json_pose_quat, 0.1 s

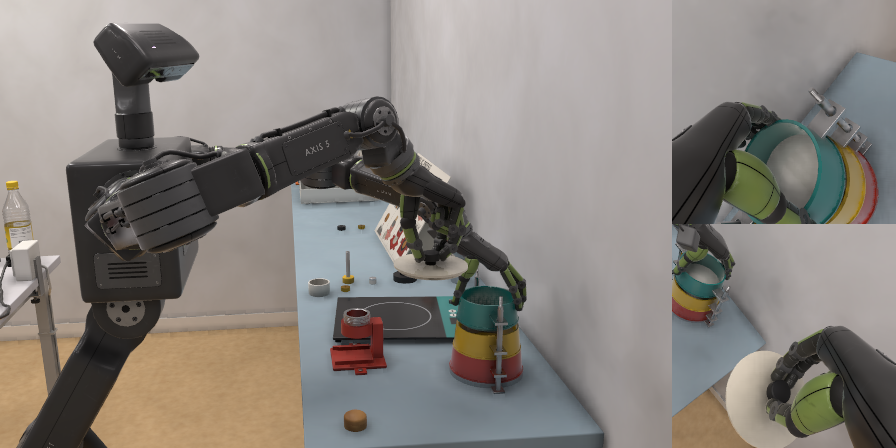R 491 -302 350, 1 -1 -100, 94 34 1, 17, tips 15 30 124, 24 62 125, 6 63 125, -10 43 56, -22 42 50. L 660 -13 149, 0 3 -100, -94 34 0, 96, tips 15 12 123, 21 -108 122, 4 -109 124, -12 -106 122, -28 -100 104. Base. Camera 289 -1299 664, 6 96 -26, 100 -7 -3
{"right": {"position": [0.491, -0.302, 0.350], "rotation": [0.006, 0.573, 0.820, -0.001], "gripper": 0.017, "thumb": [0.015, 0.030, 0.124], "index": [0.024, 0.062, 0.125], "middle": [0.006, 0.063, 0.125], "ring": [-0.010, 0.043, 0.056], "little": [-0.022, 0.042, 0.050]}, "left": {"position": [0.660, -0.013, 0.149], "rotation": [0.009, -0.575, 0.818, 0.009], "gripper": 0.096, "thumb": [0.015, 0.012, 0.123], "index": [0.021, -0.108, 0.122], "middle": [0.004, -0.109, 0.124], "ring": [-0.012, -0.106, 0.122], "little": [-0.028, -0.100, 0.104]}, "base": [0.000, 0.000, 0.000]}

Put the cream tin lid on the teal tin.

{"right": {"gripper": 0.002, "thumb": [0.016, 0.050, 0.118], "index": [0.023, 0.053, 0.122], "middle": [0.005, 0.052, 0.121], "little": [-0.021, 0.041, 0.051]}, "left": {"position": [0.660, -0.014, 0.139], "rotation": [0.010, -0.575, 0.818, 0.009], "gripper": 0.090, "thumb": [0.013, -0.025, 0.127], "index": [0.020, -0.091, 0.127], "middle": [0.005, -0.092, 0.125], "ring": [-0.011, -0.096, 0.124]}}
